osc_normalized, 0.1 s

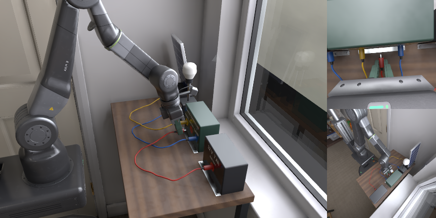R 535 7 852, 25 -1 -97, -6 -100 0, 13. Camera 233 -812 1464, 24 82 -51, 96 -29 -1

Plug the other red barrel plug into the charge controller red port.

[0.017, -0.005, 0.001, 0.000, 0.000, 0.000, 0.99]
